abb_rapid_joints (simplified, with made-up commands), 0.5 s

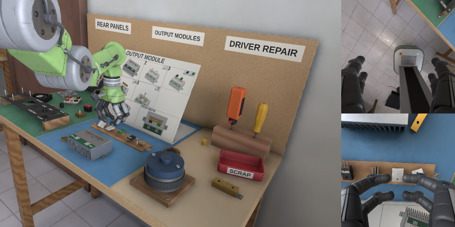R joints 8 5 36 52 142 114 78, 536 -260 834, 0 0 -100, 56 83 0, 19, tips 18 -20 129, 18 15 128, -18 15 128, -18 -15 128. L joints -6 -58 92 83 108 161 -155, 351 167 1024, 0 0 -100, 0 -100 0, 126, tips 18 74 147, 18 -74 147, -18 -74 147, -18 74 147. Torso joints 790. Base. Camera -291 -418 1227, 92 -7 -38, -4 -100 9
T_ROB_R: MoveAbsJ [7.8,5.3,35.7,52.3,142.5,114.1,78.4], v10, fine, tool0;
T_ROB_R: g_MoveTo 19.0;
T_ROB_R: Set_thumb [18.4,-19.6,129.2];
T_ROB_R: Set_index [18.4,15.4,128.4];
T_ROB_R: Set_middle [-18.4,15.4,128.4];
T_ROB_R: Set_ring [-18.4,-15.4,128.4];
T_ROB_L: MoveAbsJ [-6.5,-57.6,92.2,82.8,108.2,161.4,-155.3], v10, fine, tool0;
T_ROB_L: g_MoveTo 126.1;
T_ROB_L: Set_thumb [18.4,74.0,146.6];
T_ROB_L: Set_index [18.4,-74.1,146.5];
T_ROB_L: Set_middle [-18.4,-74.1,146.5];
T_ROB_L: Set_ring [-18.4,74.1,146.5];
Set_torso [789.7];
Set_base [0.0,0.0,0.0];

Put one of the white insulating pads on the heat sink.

T_ROB_R: MoveAbsJ [8.0,6.7,32.8,51.4,144.2,110.8,82.5], v30, fine, tool0;
T_ROB_R: g_MoveTo 23.7;
T_ROB_R: Set_thumb [18.4,-20.3,131.0];
T_ROB_R: Set_index [18.4,20.0,130.5];
T_ROB_R: Set_middle [-18.4,20.0,130.5];
T_ROB_R: Set_ring [-18.4,-20.0,130.5];
T_ROB_L: MoveAbsJ [-6.5,-57.5,92.2,82.7,108.2,161.4,-155.4], v10, fine, tool0;
Set_base [-0.2,0.0,0.0];
